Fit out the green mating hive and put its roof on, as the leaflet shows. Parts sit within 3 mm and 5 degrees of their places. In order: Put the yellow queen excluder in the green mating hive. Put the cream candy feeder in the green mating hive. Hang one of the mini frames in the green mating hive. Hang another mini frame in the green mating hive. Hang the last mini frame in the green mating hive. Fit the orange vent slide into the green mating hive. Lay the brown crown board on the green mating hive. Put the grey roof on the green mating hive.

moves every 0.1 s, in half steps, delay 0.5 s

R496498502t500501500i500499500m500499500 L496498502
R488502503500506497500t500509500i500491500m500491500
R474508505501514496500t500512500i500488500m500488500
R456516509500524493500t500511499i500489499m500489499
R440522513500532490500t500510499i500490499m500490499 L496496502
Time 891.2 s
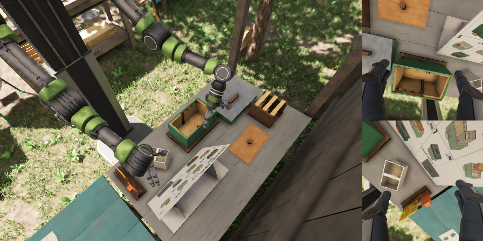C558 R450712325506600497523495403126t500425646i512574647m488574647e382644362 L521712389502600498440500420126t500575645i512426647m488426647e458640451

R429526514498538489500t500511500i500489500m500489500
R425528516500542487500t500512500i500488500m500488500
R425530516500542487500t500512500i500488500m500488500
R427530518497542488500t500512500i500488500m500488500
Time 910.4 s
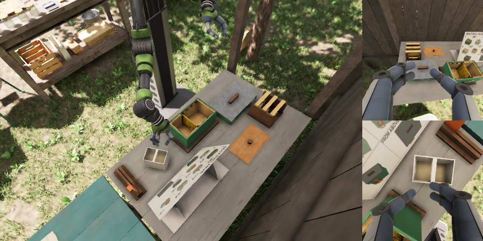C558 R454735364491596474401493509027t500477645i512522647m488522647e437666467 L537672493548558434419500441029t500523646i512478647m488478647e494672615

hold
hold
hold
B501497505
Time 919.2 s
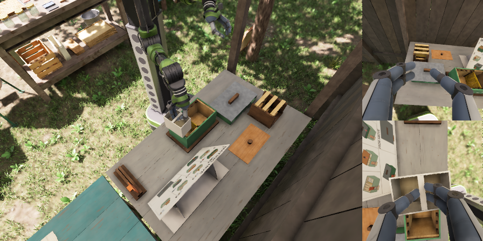C558 R478711390476596485427492568006t500488644i512511646m488511646e443674486 L543672495558558442429500429029t500523646i512478647m488478647e483672609

R499496504501500498500
hold
hold
R499506502502502501500
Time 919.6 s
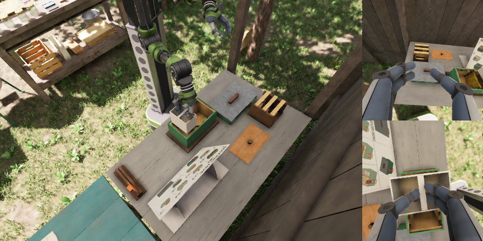C558 R483713395476596486430492571006t500488644i512511646m488511646e443675489 L543672495558558442429500429029t500523646i512478647m488478647e483672609

R497516500503504502500
R497524500
R499524502
R498522503
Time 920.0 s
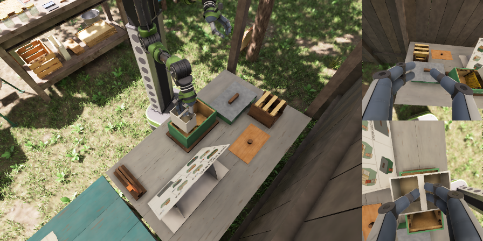C558 R484713396476596487430492571006t500488644i512511646m488511646e443675489 L543672495558558442429500429029t500523646i512478647m488478647e483672609

R499522504
R499530504
R500538503
R500546503
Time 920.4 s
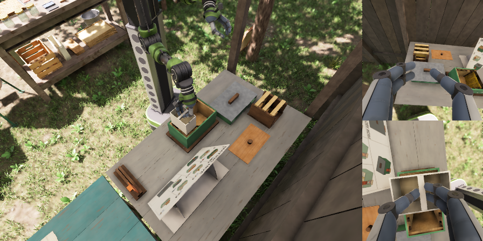C558 R483716395475596489432490572006t500488644i512511646m488511646e443675488 L543672495558558442429500429029t500523646i512478647m488478647e483672609

R499550502
R499554502
R498554503
R499554504
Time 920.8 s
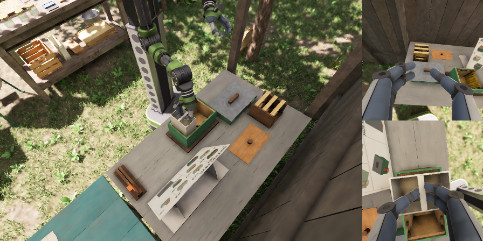C558 R483722395475596489432490572006t500488644i512511646m488511646e443675489 L543672495558558442429500429029t500523646i512478647m488478647e483672609

R499552504
R500550503
R500544503
R499534502
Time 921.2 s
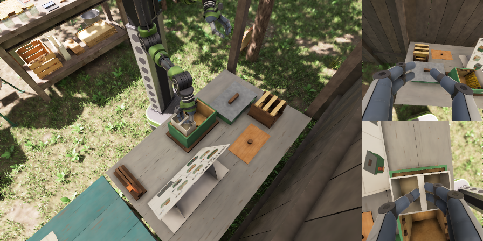C558 R483731395475596489432490572006t500488644i512511646m488511646e442675489 L543672495558558442429500429029t500523646i512478647m488478647e483672609

R499524502
hold
hold
hold
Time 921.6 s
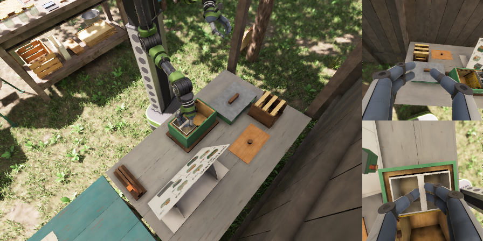C558 R483741396475596489432490572006t500488644i512511646m488511646e443675489 L543672495558558442429500429029t500523646i512478647m488478647e483672609

hold
hold
R500498503
R500500503
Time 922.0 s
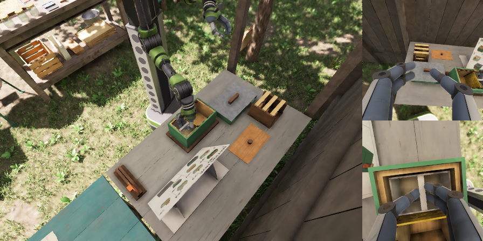C558 R483746395475596489432490572006t500488644i512511646m488511646e443675488 L543672495558558442429500429029t500523646i512478647m488478647e483672609

hold
hold
R499502502t500517492i500484493m500485493
Rt500506498i500494498m500495498
Rt500499500i500501500m500501500
Rt500498500i500502500m500502500
Rt500497500i500503500m500503500
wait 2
Ri500502500m500502500
R498498503t500499501i500502500m500502500
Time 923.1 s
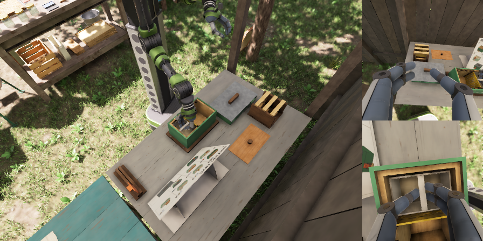C558 R484746395475596489432491572009t500486644i512512647m488512646e443675488 L543672495558557442429500429029t500523646i512478647m488478647e483672609

Ri500502500
Rt500499501
Rt500499500
hold
hold
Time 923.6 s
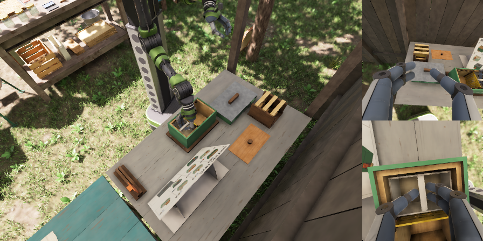C558 R483746395475596489432490572014t500484644i512515647m488515646e443675488 L543672495558558442429500429029t500523646i512478647m488478647e483672609

R499478502 L496502505502494507500
R499454502 L494504508505486516500
R500430503 L491508508506478525500
R504420508500498500500t500496500i500505500m500505500 L490510510507474530500
R514416515495490504500t500490500i500510500m500510500 L490512510506470535500
R523418522490480507500 L489512512505470536500
R532422531484470511500i500506500m500506500 L490514513502470537500
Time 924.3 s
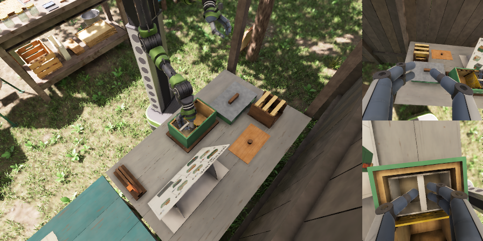C558 R483746396475596489432490572017t500482645i512517647m488517646e443675488 L543673495558558443430499429029t500523646i512478647m488478647e484672609

R538426536482464511500 L490514513502470537500
R542428541479462512500 L490512513500470537500
R542428541479460512500 L490514513498470536500
R542428541477460510500 L490514513495470536500
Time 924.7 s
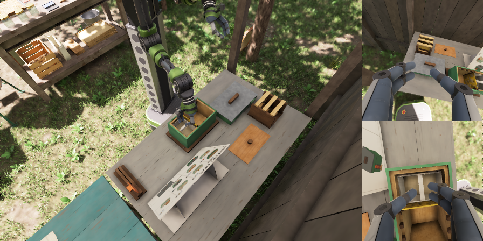C558 R484733396475596488430491571026t500478645i512521647m488521647e442675490 L542675496554570453442491419029t500523646i512478647m488478647e486673606

R542428541477460508500 L492514511494470535500
R542428541476462505500 L492514511491470536500
R542428541476462505500 L490514513489470534500
R542428541475462504500 L490514513490474530500
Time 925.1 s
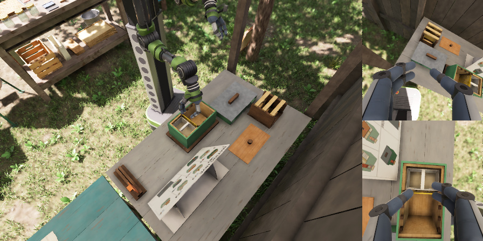C558 R491720401473592472418493557037t500472645i512527647m488527647e439675495 L540677498545582464460482410029t500523646i512478647m488478647e488673603

R542428541476460502500 L492510511490478523500
R540430540477460500500 L495506506495486514500
R540430540476460499500
R540430540475462496500 L499500502
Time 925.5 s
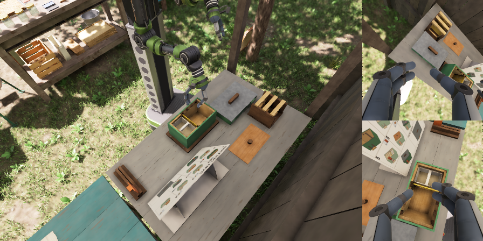C558 R498707408476585454407494537037t500472645i512527647m488527647e434674499 L539680500532589468482472406029t500523646i512478647m488478647e487673603

R540428540475462496500
R538428539476462495500
R538430539476462495500
R533440532479466494500
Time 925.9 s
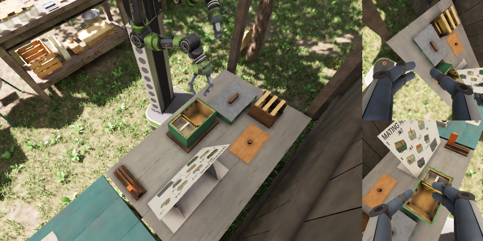C558 R506695414488577437401496515037t500472645i512527647m488527647e429674501 L538682502523592467500466406029t500523646i512478647m488478647e486673605

R527452528485472494500
R517468518491482496500
hold
hold
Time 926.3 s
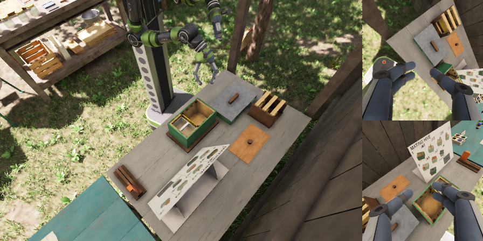C558 R514682421505567426400498492037t500472645i512527647m488527647e424673503 L538683502522592467501466406029t500523646i512478647m488478647e486673605

hold
hold
hold
B500499499
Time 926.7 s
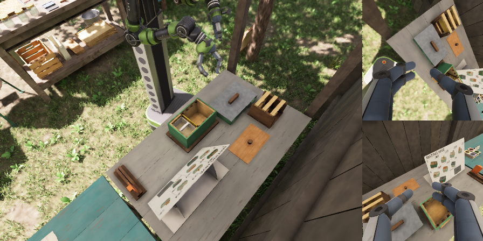C558 R520673425521559422403500474037t500472645i512527647m488527647e421672503 L538683502522592467501466406029t500523646i512478647m488478647e486673605

B501493489
B502484475
L495500496500500500500 B502479466
L493500490 B502481470
B501490485
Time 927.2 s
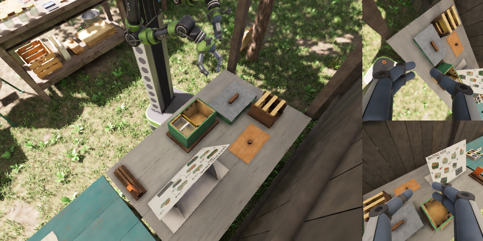C558 R520672426522558421404500473037t500472645i512527647m488527647e421672503 L538683502522592467501466406029t500523646i512478647m488478647e486673605

R499498504498500499500 B504494495
B509490496
B516481492
B522473488
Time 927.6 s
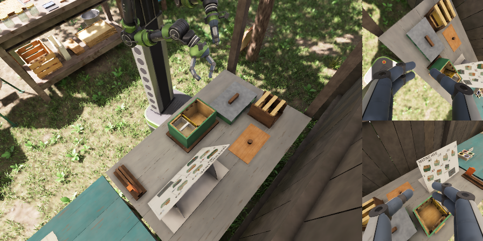C558 R508672415515558420402500481037t500472645i512527647m488527647e416672500 L531683490519592465494465406029t500523646i512478647m488478647e487673598

B529466484
B534459481
B537453479
B539450478
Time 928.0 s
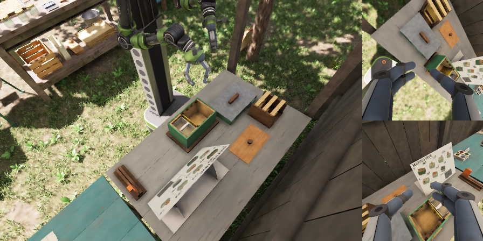C558 R504672409514557419401500483037t500472645i512527647m488527647e413672496 L529682483519591464492465407029t500523646i512478647m488478647e487673591

B540449477
B541448476
B541449476
B539451477
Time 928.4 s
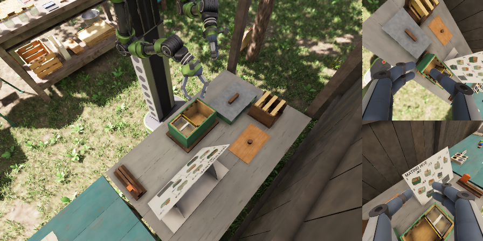C558 R498673384510558419401500488037t500472645i512527647m488527647e413672480 L527683457517592464487466407029t500523646i512478647m488478647e492673571

B537454479
B533458481
B529464484
B523471487
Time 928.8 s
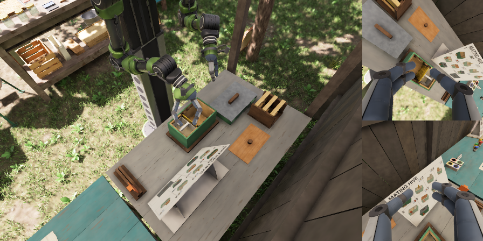C558 R488672353504557418400500495037t500472645i512527647m488527647e409672454 L522683423514592462480465408029t500523646i512478647m488478647e494673539

B517479490
B511487494
hold
hold
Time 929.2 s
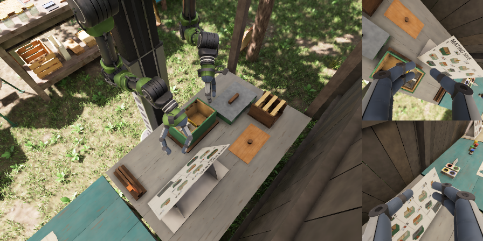C558 R478673324499558418400500502037t500472645i512527647m488527647e405672430 L516683392512592462475466409029t500523646i512478647m488478647e495673510

hold
hold
hold
hold
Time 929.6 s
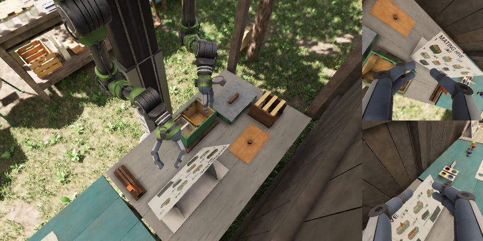C558 R472673313497558418400500504037t500472645i512527647m488527647e402672419 L512683381511592462472466410029t500523646i512478647m488478647e495673496

hold
hold
hold
hold
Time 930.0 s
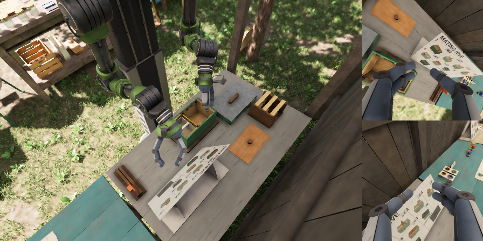C558 R473672315497557418400500504037t500472645i512527647m488527647e402672419 L513682382511592461472465410029t500523646i512478647m488478647e495673496

L518508513502494501500
L539520522504486501500
L569534534509476502500
L589542544512470504500
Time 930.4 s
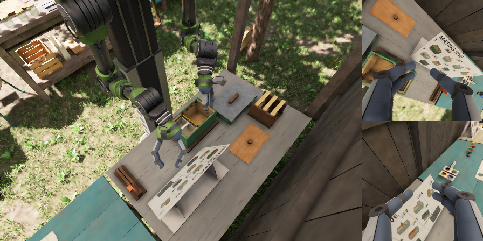C558 R473673314497558418400500504037t500472645i512527647m488527647e402672419 L513683381511592462472466410029t500523646i512478647m488478647e495673496

L602548554514464505500
L606550559514462505500
L606552565514460505500
L605552566512460504500
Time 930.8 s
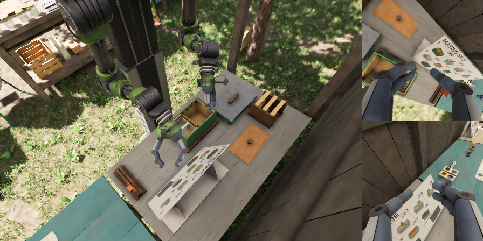C558 R473672314497558418400500504037t500472645i512527647m488527647e402672419 L517685383512592464477467409029t500523646i512478647m488478647e494673496

L605554566511460506500
L604554568511460506500
L604554568511460506500
L603554569511462508500
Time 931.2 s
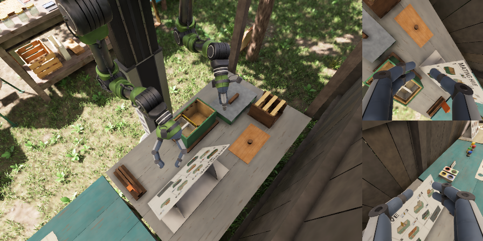C558 R473673314497558418400500504037t500472645i512527647m488527647e402672419 L535693392515595474498474404029t500523646i512478647m488478647e489672497

L602556571511462508500
L602556571510464510500
L600558573508464509500
L600558573510466510500
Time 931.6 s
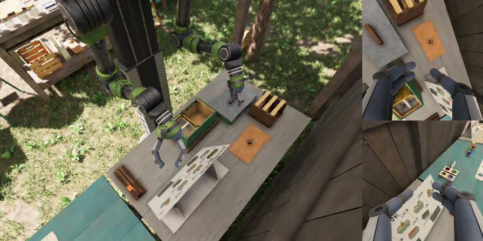C558 R473673314497558418400500504037t500472645i512527647m488527647e402672419 L553703404516597484522480404029t500523646i512478647m488478647e485672494

L598562573509466512500
L596562572509468512500
L593564572509470514500
L589562571509472514500
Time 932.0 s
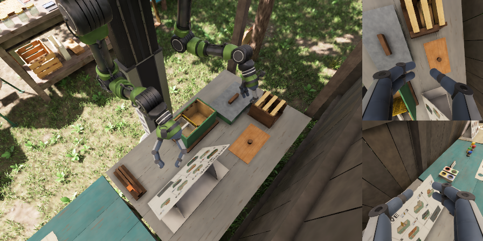C558 R473673314497558418400500504037t500472645i512527647m488527647e402672419 L571713416512599493544488411029t500523646i512478647m488478647e486673487

L573554560508478513500
L554540545504484511500
L530522527502490507500
L512508514
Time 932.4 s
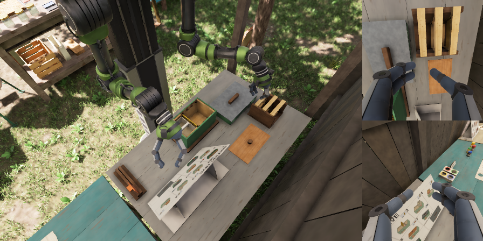C558 R473673314497558418400500504037t500472645i512527647m488527647e402672419 L588724428506600499561496421029t500523646i512478647m488478647e494675479

hold
hold
hold
hold
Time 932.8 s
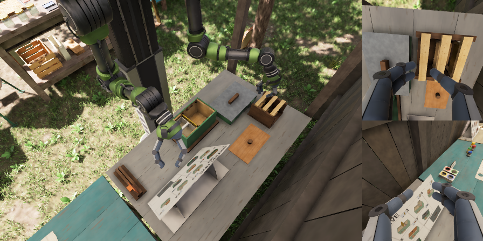C558 R473673314497558418400500504037t500472645i512527647m488527647e402672419 L600733438497600503571505429029t500523646i512478647m488478647e506674475

hold
hold
L497500498
hold
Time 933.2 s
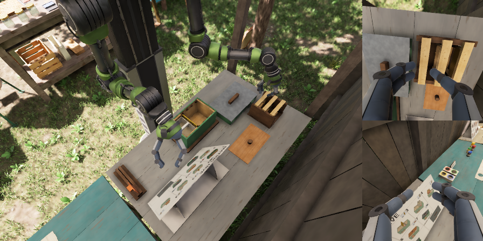C558 R473672314497558418400500504037t500472645i512527647m488527647e402672419 L601734439496600504572505430029t500523646i512478647m488478647e508674474

hold
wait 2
L497516500
L497534500501502498500
L497544500
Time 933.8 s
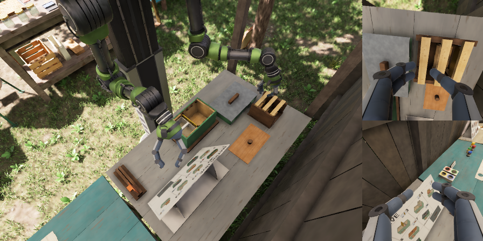C558 R473672314497558418400500504037t500472645i512527647m488527647e402672419 L601734439496600504572505430029t500523646i512478647m488478647e508674474

L497542500
L499538502
L499532502
L499522502
hold
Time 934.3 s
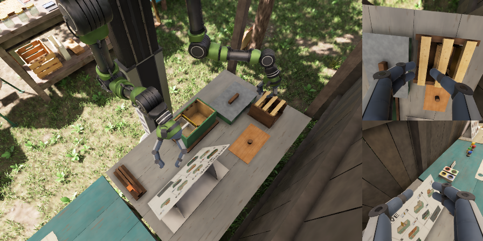C558 R473673314497558418400500504037t500472645i512527647m488527647e402672419 L601736439496600504571505430029t500523646i512478647m488478647e508674474

hold
Lt500496500i500504500m500504500
Lt500495500i500505500m500505500
Lt500495500i500505500m500505500
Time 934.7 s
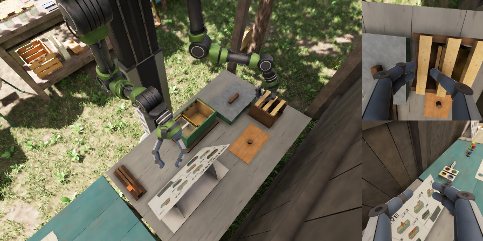C558 R473673314497558418400500504037t500472645i512527647m488527647e402672419 L601743439497600504571505430029t500523646i512478647m488478647e509674474

Lt500495500i500505500m500505500
Lt500499500i500505500m500505500
Lt500495498i500503499m500503499
Lt500487494i500509496m500509496
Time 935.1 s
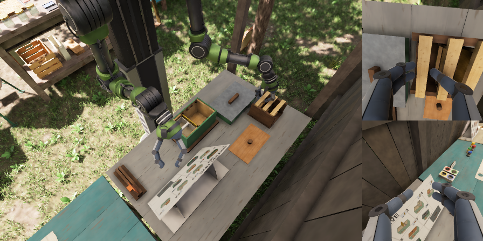C558 R473672314497558418400500504037t500472645i512527647m488527647e402672419 L601745439497600504571505430027t500523646i512478647m488478647e509674474

Lt500479490i500514494m500514494
Lt500479490i500516493m500516493
hold
Lt500481492
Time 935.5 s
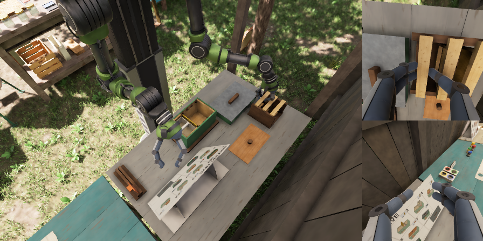C558 R473673314497558418400500504037t500472645i512527647m488527647e402672419 L601745439497600504571505430019t500519646i512483647m488483647e509674474

hold
hold
L497476500
L497452500
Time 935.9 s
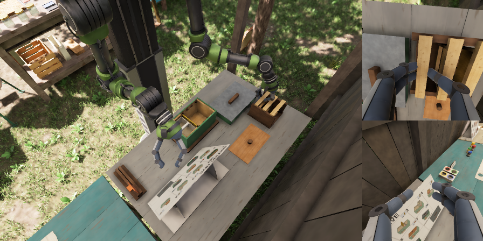C558 R473673314497558418400500504037t500472645i512527647m488527647e402672419 L601745439497600504571505430016t500516644i512483646m488483646e509674474

L499424502
L499406502
L499394502
L496390499
L489394494500502500500
L480400487498506499500
